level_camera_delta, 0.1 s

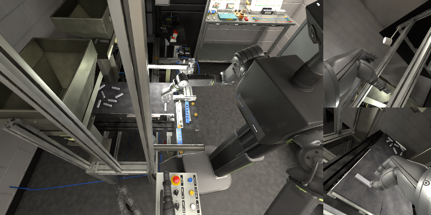R 49 834 615, 0 99 -11, -100 0 -1, 11, tips 13 22 104, 12 56 106, 6 36 62, -8 34 55, -18 33 50. L -22 336 38, -31 -13 94, 84 43 33, 81, tips 13 10 103, 18 -89 104, 3 -89 105, -11 -90 102, -24 -88 86. Base. Camera 1793, 2 83 56, 100 -2 0

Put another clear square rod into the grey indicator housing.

R500503509476501500501t500499500i500500500m500500500r500500500l500500499 L500500500 B500500500
